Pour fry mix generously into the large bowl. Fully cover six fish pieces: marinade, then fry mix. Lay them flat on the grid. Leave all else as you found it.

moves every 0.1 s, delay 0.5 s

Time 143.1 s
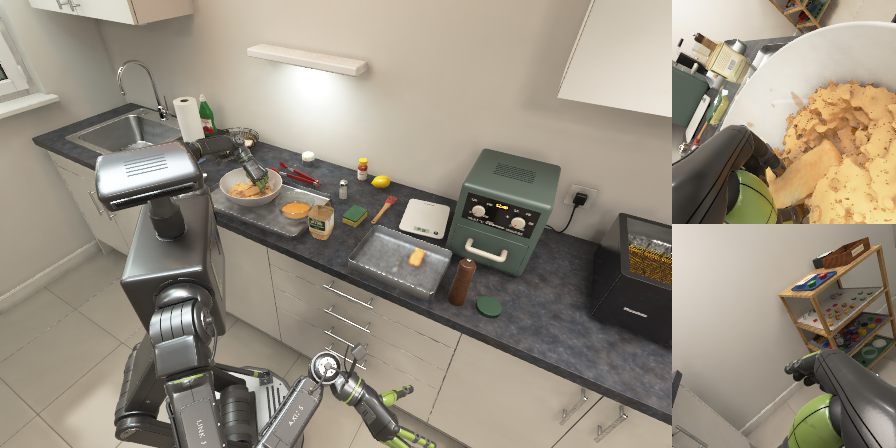C539 R544699333589542515517500401096t515488623i521606624m504606626r487607621l473601604e450694294 L420722580516598514436499577016t513479624i516439624m507455563r490459557l478459551e362656534

L503461501494500508500t501493499m500501503
L501466500499500502500r500501502l501501502
L499478499507500492500m500500502
L497490498515500483500i500503499r500500501
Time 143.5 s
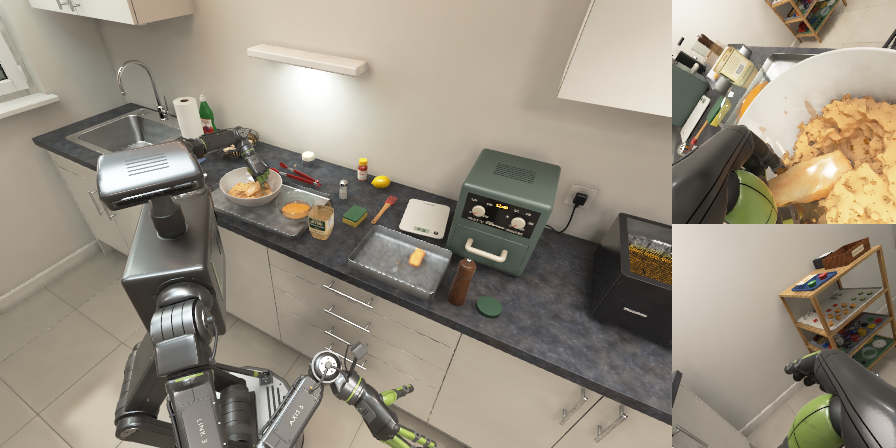C539 R544699333589542515517500401096t515488623i521606624m504606626r487607621l473601604e450694294 L420714580507600506436500577016t514477624i515437625m507455563r490457556l478458551e365655536

L495499496519500477500t501498500r500500501l500500501
L493505493520500476500t500498501i499497501m500500508r500502507l500502506e451518469
L490512491519500478500t500499500i499500500m500500507r500502506l500502505e455526465
L487518488515500481500t499501500i499496501m500500506r500501505l500501505
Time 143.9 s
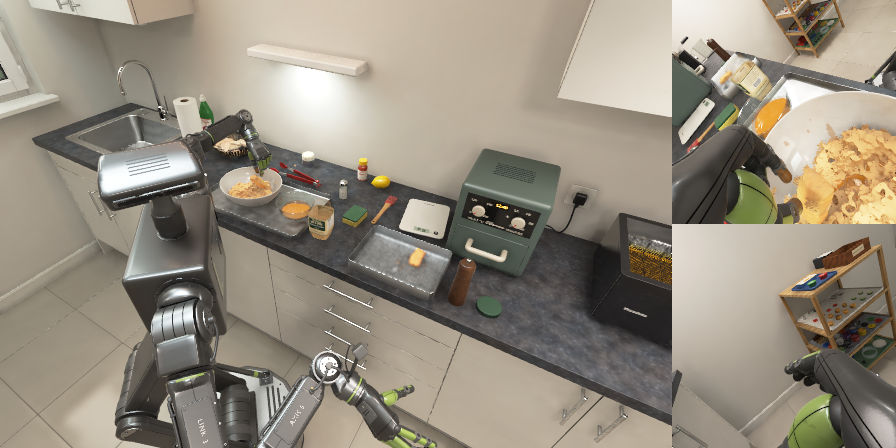C539 R544699333589543515517500401096t515488623i521606624m504606626r487607621l473601604e450694294 L422700580499600499436500577010t515473624i516440625m507456566r490458558l479459553e373654539

L484520484509500489500t500496499i500503499m500500501r500500501l500500501
L488513488503500496500t500499501i500498501m500500501r500500501l501500501
L495504495
hold
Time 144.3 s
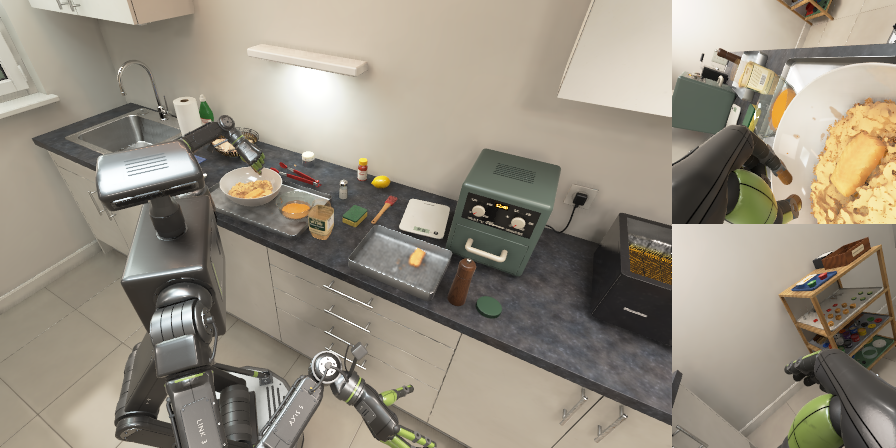C539 R544699333589542515517500401096t515488623i521606624m504606626r487607621l473601604e450694294 L420699580533590528436500577005t515469624i516441625m506457570r490460563l479461557e354657529

hold
L501499500500500500500
hold
hold
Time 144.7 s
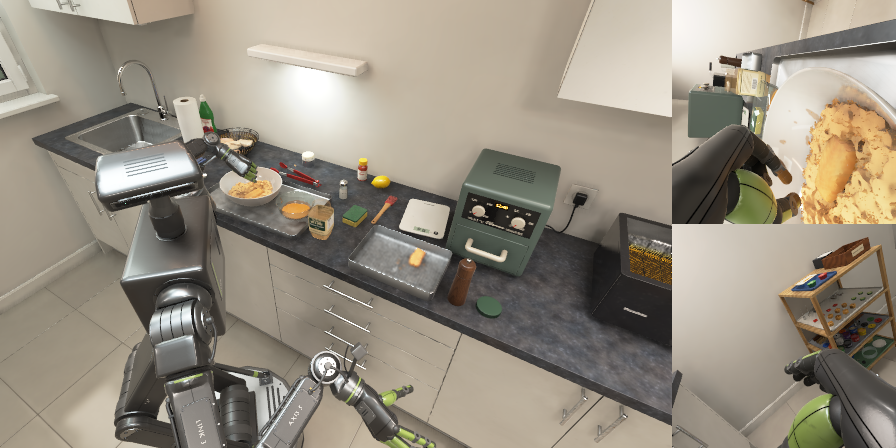C539 R544699333589542515517500401096t515488623i521606624m504606626r487607621l473601604e450694294 L415706575545581537436500577004t515467624i516440625m506456574r490460566l479461559e341666517

hold
hold
hold
hold
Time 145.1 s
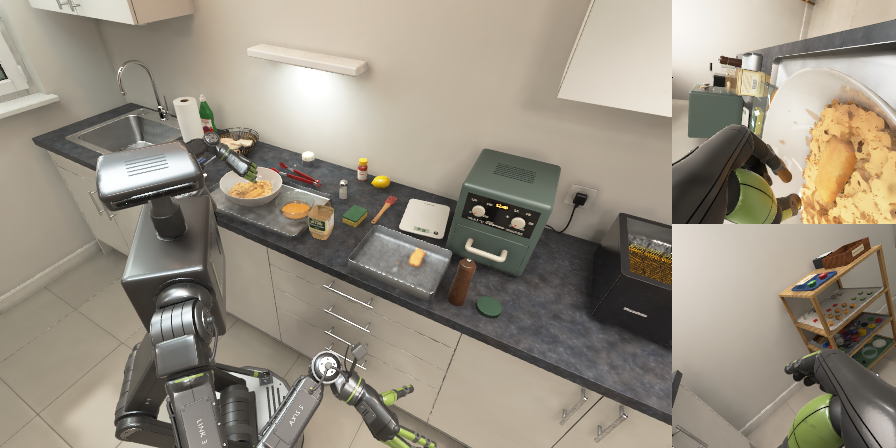C539 R544699333589542515517500401096t515488623i521606624m504606626r487607621l473601604e450694294 L415706575545581537436500577005t515468625i516439626m506456574r490460566l479461560e341667517

hold
hold
hold
hold
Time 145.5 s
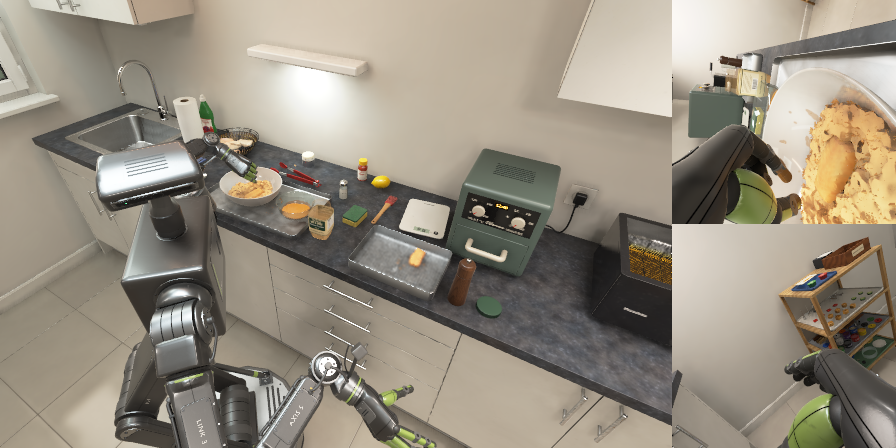C539 R544699333589542515517500401096t515488623i521606624m504606626r487607621l473601604e450694294 L415706575545581537436500577005t515468625i516439626m506456574r490460566l479461560e341667517

hold
hold
hold
hold
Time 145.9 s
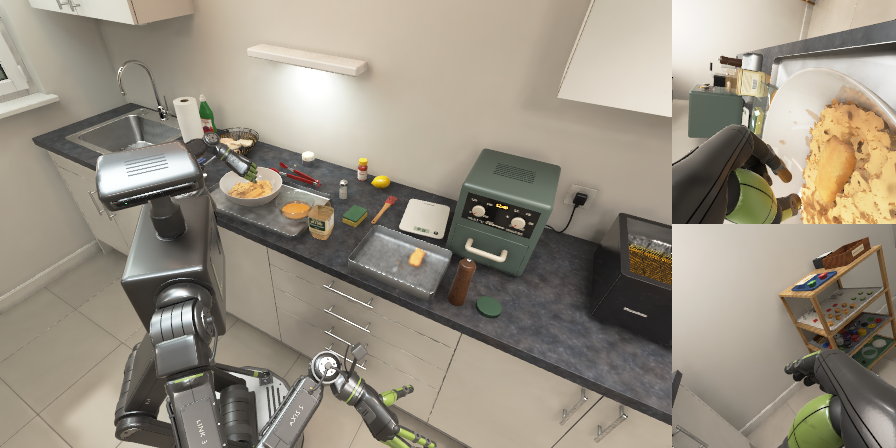C539 R544699333589542515517500401096t515488623i521606624m504606626r487607621l473601604e450694294 L415706575545581537436500577005t515468625i516439626m506456574r490460566l479461560e341667517

hold
hold
hold
hold
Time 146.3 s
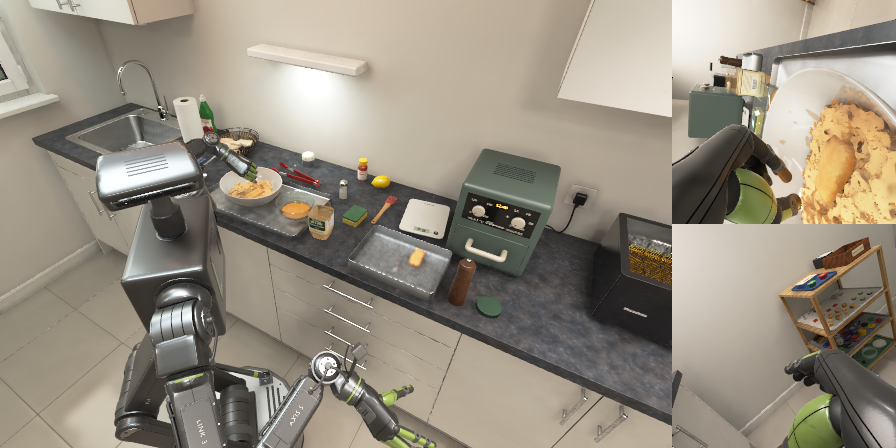C539 R544699333589542515517500401096t515488623i521606624m504606626r487607621l473601604e450694294 L415706575545581537436500577005t515468625i516439626m506456574r490460566l479461560e341667517

hold
hold
hold
hold
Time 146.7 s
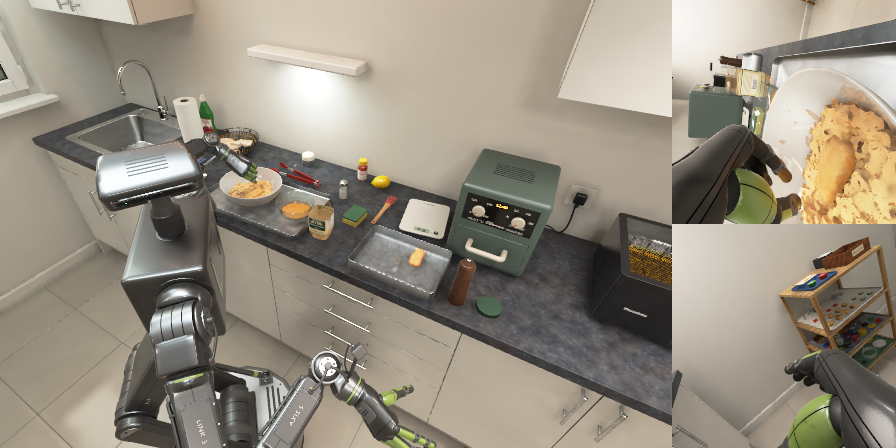C539 R544699333589542515517500401096t515488623i521606624m504606626r487607621l473601604e450694294 L415706575545581537436500577005t515468625i516439626m506456574r490460566l479461560e341667517

hold
hold
hold
hold
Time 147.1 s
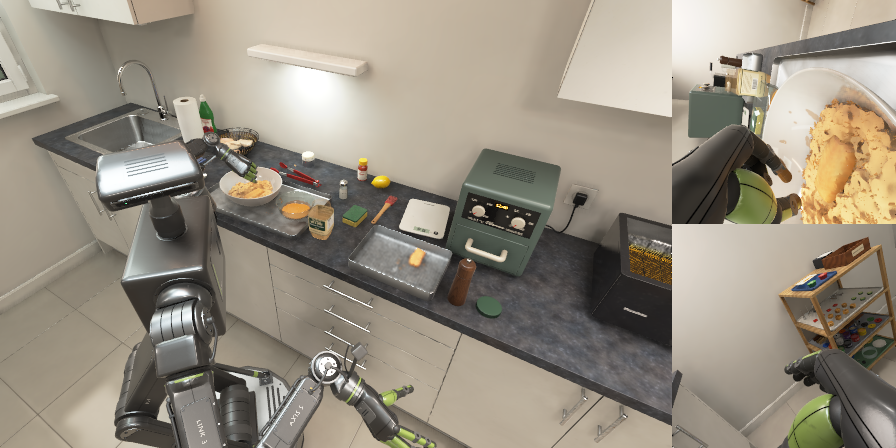C539 R544699333589542515517500401096t515488623i521606624m504606626r487607621l473601604e450694294 L415706575545581537436500577005t515468625i516439626m506456574r490460566l479461560e341667517

hold
hold
hold
hold
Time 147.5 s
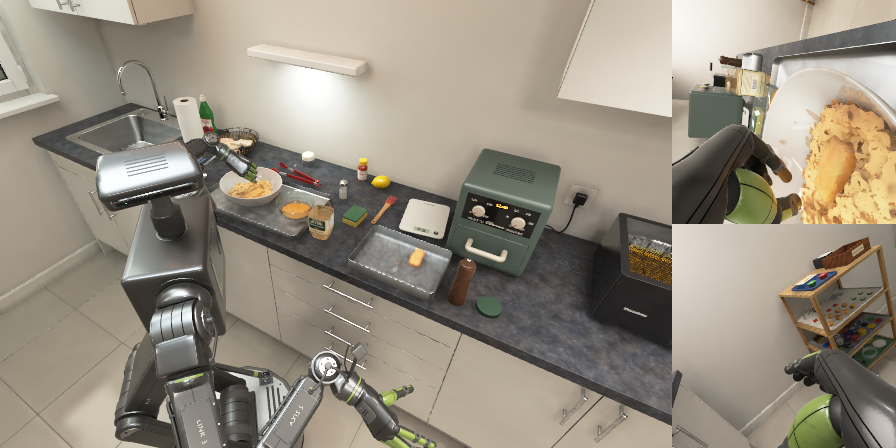C539 R544699333589542515517500401096t515488623i521606624m504606626r487607621l473601604e450694294 L415706575545581537436500577005t515468625i516439626m506456574r490460566l479461560e341667517

hold
hold
hold
hold
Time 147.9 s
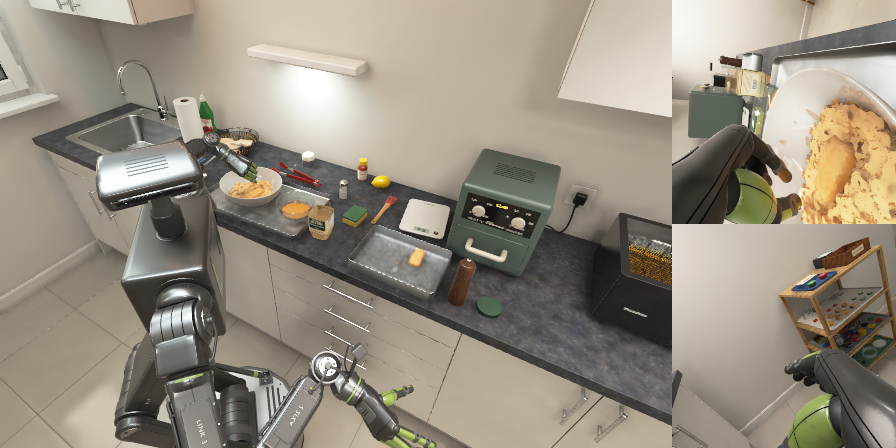C539 R544699333589542515517500401096t515488623i521606624m504606626r487607621l473601604e450694294 L415706575545581537436500577005t515468625i516439626m506456574r490460566l479461560e341667517

hold
hold
hold
hold
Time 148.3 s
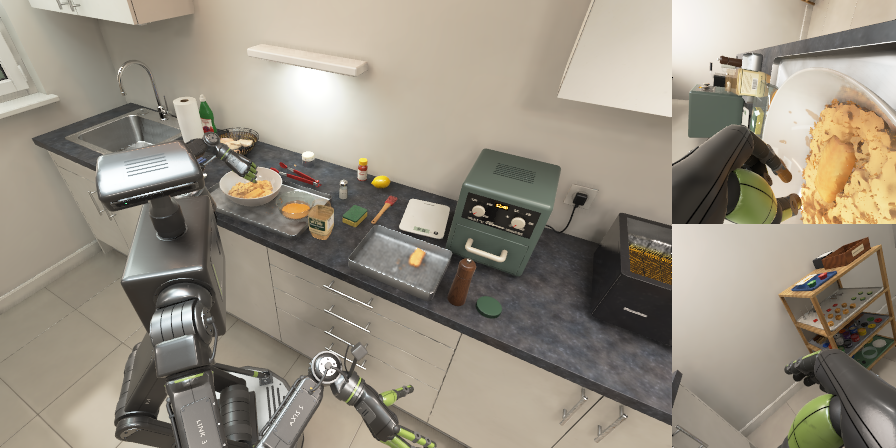C539 R544699333589542515517500401096t515488623i521606624m504606626r487607621l473601604e450694294 L415706575545581537436500577005t515468625i516439626m506456574r490460566l479461560e341667517

hold
hold
hold
hold
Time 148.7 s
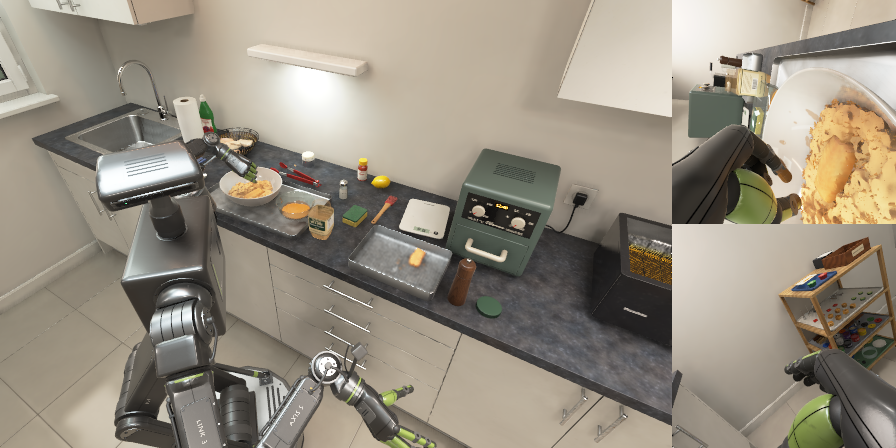C539 R544699333589542515517500401096t515488623i521606624m504606626r487607621l473601604e450694294 L415706575545581537436500577005t515468625i516439626m506456574r490460566l479461560e341667517

hold
hold
hold
hold
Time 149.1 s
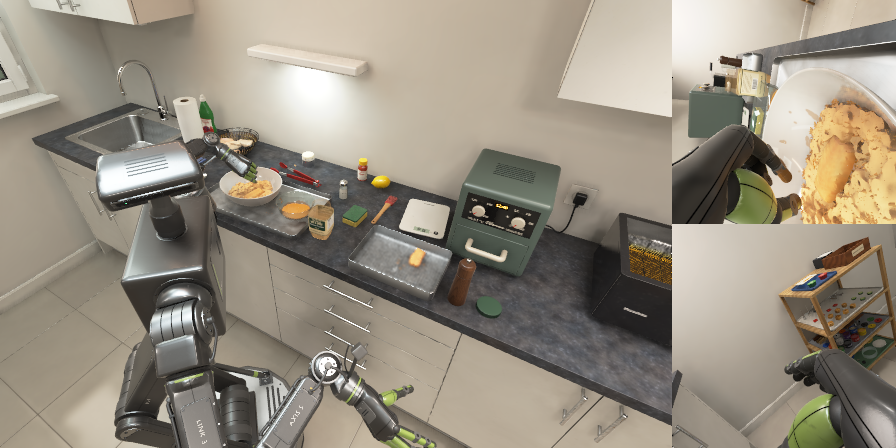C539 R544699333589542515517500401096t515488623i521606624m504606626r487607621l473601604e450694294 L415706575545581537436500577005t515468625i516439626m506456574r490460566l479461560e341667517

hold
hold
hold
hold
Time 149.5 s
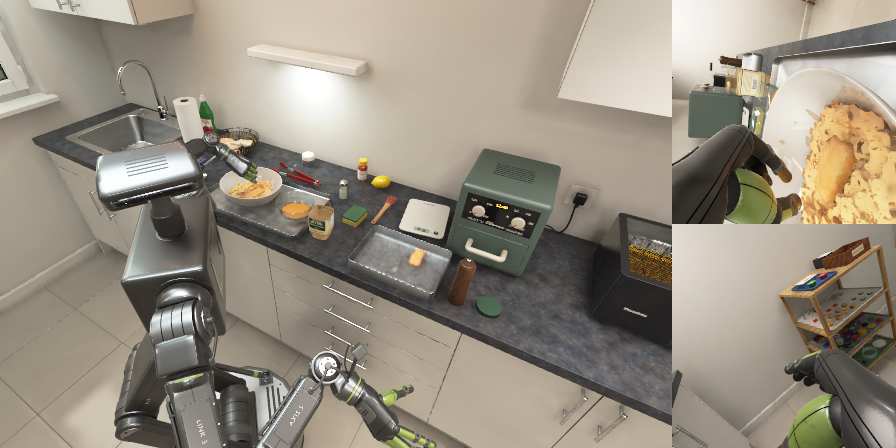C539 R544699333589542515517500401096t515488623i521606624m504606626r487607621l473601604e450694294 L415706575545581537436500577005t515468625i516439626m506456574r490460566l479461560e341667517

hold
hold
hold
hold
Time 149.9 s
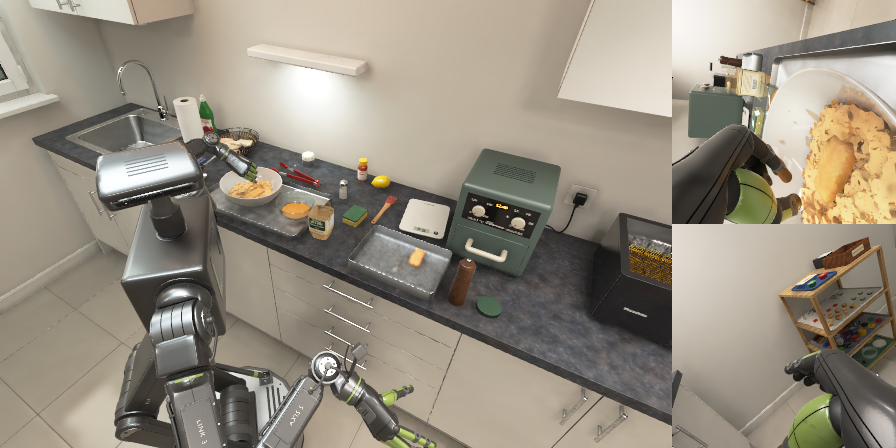C539 R544699333589542515517500401096t515488623i521606624m504606626r487607621l473601604e450694294 L415706575545581537436500577005t515468625i516439626m506456574r490460566l479461560e341667517

hold
hold
hold
hold
